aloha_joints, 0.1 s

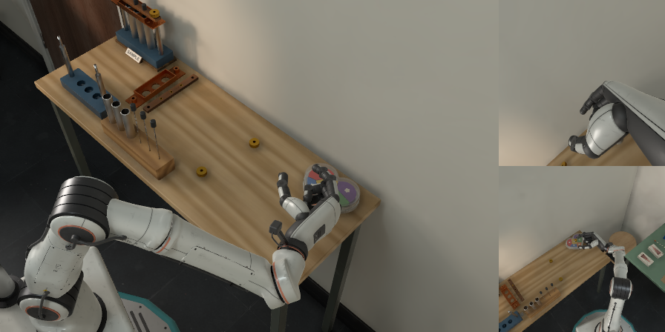R joints 34 19 109 72 87 -71, 669 -64 941, 25 96 -13, 97 -25 4, 37, tips 21 26 177, 22 107 178, 9 62 106, -14 57 94, -30 56 84. Torso joints 263. Base. Camera 180 -701 1968, 30 55 -78, 87 -49 -1
[0.594, 0.336, 1.901, 1.261, 1.524, -1.232, 0.27, 0.021, 0.026, 0.177, 0.022, 0.107, 0.178, 0.009, 0.062, 0.106, -0.014, 0.057, 0.094, -0.030, 0.056, 0.084, 0.263, 0.000, 0.000, 0.000]

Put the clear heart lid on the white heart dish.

[0.618, 0.354, 2.006, 1.294, 1.753, -1.337, 0.27, 0.021, 0.026, 0.177, 0.022, 0.107, 0.178, 0.009, 0.062, 0.106, -0.014, 0.057, 0.094, -0.030, 0.056, 0.084, 0.263, 0.000, 0.000, 0.000]
